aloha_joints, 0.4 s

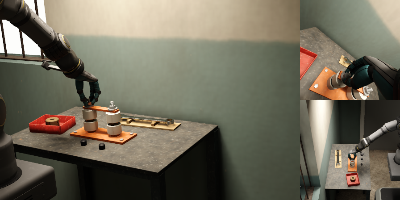R joints -25 11 -17 118 -30 20 49, 503 45 906, -1 2 -100, 97 -24 -2, 9, tips 11 29 104, 20 52 105, 5 50 104. Torso joints 493. Base. Camera -609 -860 1319, 82 50 -28, 51 -86 -6
[-0.435, 0.193, -0.293, 2.068, -0.523, 0.342, 0.856, 0.11, 0.011, 0.029, 0.104, 0.020, 0.052, 0.105, 0.005, 0.050, 0.104, 0.493, 0.000, 0.000, 0.000]

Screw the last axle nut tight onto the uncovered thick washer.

[-0.711, 0.470, -0.453, 1.722, -0.533, 1.005, 1.796, 0.00, 0.017, 0.043, 0.100, 0.019, 0.046, 0.103, 0.005, 0.046, 0.103, 0.493, 0.000, 0.000, 0.000]
